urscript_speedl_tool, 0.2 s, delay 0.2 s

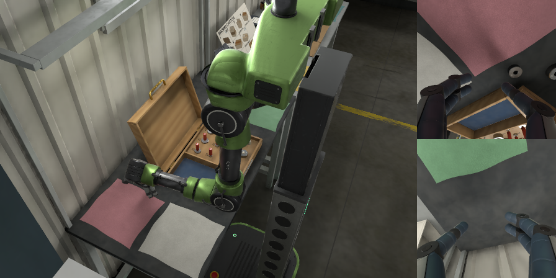R 83 1235 1612, -14 99 9, -60 -1 -80, 64, tips 0 -41 145, 12 40 147, -12 40 147. L -243 1267 924, 19 98 8, -34 -1 94, 51, tips 0 35 145, 12 -33 147, -12 -33 147. Base. Camera 1357, 0 73 69, 100 0 0

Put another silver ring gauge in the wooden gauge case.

speedl(in_tool([0.000, 0.000, 0.000, 0.00, 0.00, 0.00]), a=5) # right
rq_move(125) # right
set_thumb([0.000, 0.000, 0.000]) # right
set_index([0.000, 0.000, 0.000]) # right
set_middle([0.000, 0.000, 0.000]) # right
speedl(in_tool([-0.003, 0.096, 0.056, -0.04, -0.02, -0.18]), a=5) # left
rq_move(151) # left
set_thumb([0.000, 0.000, 0.000]) # left
set_index([0.000, 0.000, 0.000]) # left
set_middle([0.000, 0.000, 0.000]) # left
set_base([0.000, 0.000, 0.00])
